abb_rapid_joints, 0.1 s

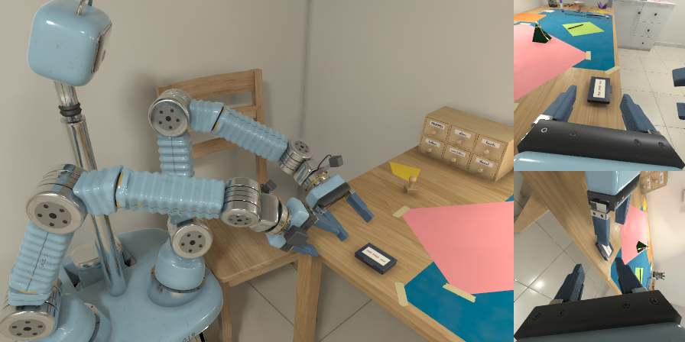R joints -63 37 -14 78 22 33 61, 433 322 93, 27 74 -62, 28 55 79, 57. L joints 67 -25 19 126 74 38 73, 427 445 64, 89 5 -46, 1 -99 -10, 80. Torso joints 247. Camera 855 -192 656, -67 54 -52, 63 78 0
T_ROB_R: MoveAbsJ [-63.1,37.3,-13.7,78.0,21.9,33.3,60.8], vmax, fine, tool0;
T_ROB_R: g_MoveTo 57.0;
T_ROB_L: MoveAbsJ [66.7,-25.0,18.5,125.9,73.9,38.4,72.9], vmax, fine, tool0;
T_ROB_L: g_MoveTo 80.0;
Set_torso [247.4];

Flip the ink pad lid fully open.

T_ROB_R: MoveAbsJ [-64.3,39.6,-14.7,76.6,20.2,31.5,60.9], vmax, fine, tool0;
T_ROB_L: MoveAbsJ [66.5,-24.2,19.3,126.5,74.6,36.5,72.2], vmax, fine, tool0;
